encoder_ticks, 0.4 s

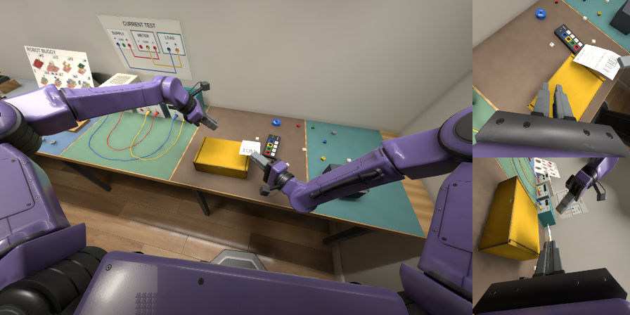R joints 124 21 24 131 -63 78 48, 479 -21 994, 71 70 -8, 12 -1 99, 0. L joints 124 45 50 94 121 53 -53, 593 156 1028, 25 -51 -82, -90 -43 0, 13. Torso joints 755. Base. Camera 123 8 1461, 59 7 -81, 12 -99 0
3454,2286,2317,3538,1335,2936,2593,0,3455,2563,2612,3112,3420,2647,1449,13,755,0,0,2048

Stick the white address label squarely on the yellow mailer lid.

3380,2128,2479,3434,1532,2957,2503,0,3455,2563,2612,3112,3420,2647,1449,13,755,0,0,2048
